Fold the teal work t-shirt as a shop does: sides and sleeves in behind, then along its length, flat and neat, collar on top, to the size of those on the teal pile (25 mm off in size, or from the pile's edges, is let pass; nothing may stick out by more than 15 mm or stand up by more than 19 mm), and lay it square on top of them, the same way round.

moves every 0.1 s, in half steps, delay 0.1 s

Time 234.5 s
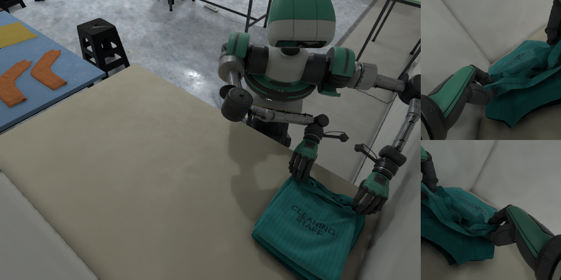C549 R589694381483582445454444431003t513543622i522561626m503561626r487555622l472556609e526651426 L626694352463582457550557565000t522457622i524439627m504443625r487449622l472447609e703648454

R499502498e496512501 L498502497
R496502498e496516501 L496502498498500501500
R496504498e496512501 L495502496
R498502497e497510502 L494502494
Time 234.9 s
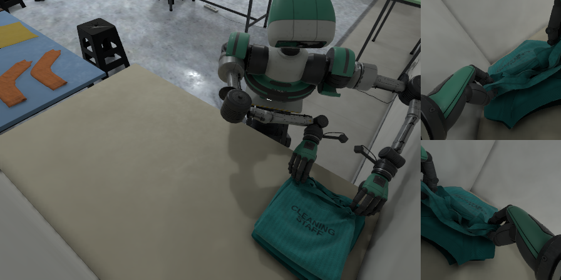C549 R588695381483582446454444431003t513543622i522561626m503561626r487555622l472556609e525653426 L626695352462582457550557565000t522457622i524440627m504443625r487449622l472447609e703648453

R498500497e497510502 L496500493
R496500498e496510501 L496500493
R495502496e496512501 L496500493
Re496510501 L496500493
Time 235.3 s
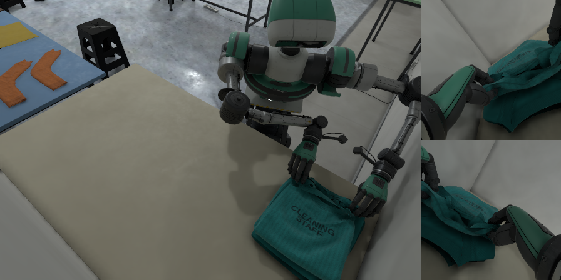C549 R588695380483582445454444431003t513543622i522561626m503561626r487555622l472556609e524655427 L625695350462582457550557565000t522456622i524440627m504443625r487449622l472447609e702648452

R498498497 L495500496
hold
hold
L499500498
hold
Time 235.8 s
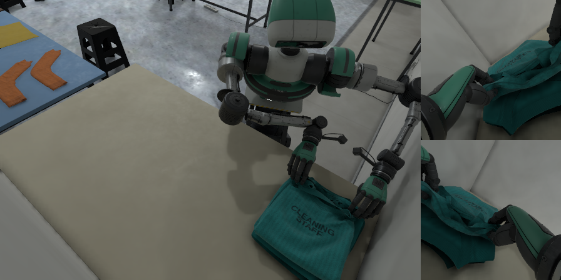C549 R588695379483582445454444431003t513543622i522561626m503561626r487555622l472556609e523656427 L624695349462582457550557565000t522456622i524440627m504443625r487449622l472447609e702648451

hold
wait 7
L500500500502500499500
R501500502502500499500 L501500502
R501498502 L502498503502500499500
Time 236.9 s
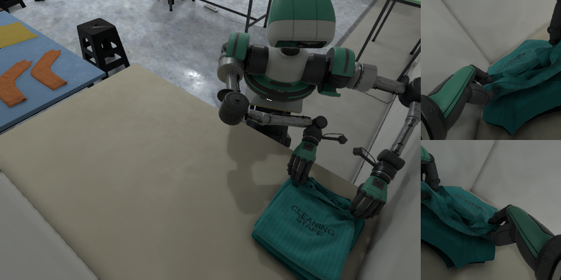C549 R588695379483582446454444431003t513543622i522561626m503561626r487555622l472556609e523656427 L624695349462582458550557565000t522456622i524440627m504443625r487449622l472447609e702648450

R501498502503500498500t506524488 L503496505503500498500t498476488
R502498503t505514494i498488496m501494497r500504500l500504501 L504496507502500496500t496486493i496513494m500503497r500495501l499495501
R502498503503500498500t503494501i499502499m501505499r500511500l500513501 L504496507504500495500t494507500i497498498m500492499r500489500l499485501
R502496503505500497500t502479502i499511499m501512499r501515500l500517500 L503496505505500497500t494522502i498488499m500485500r500477501l500482501
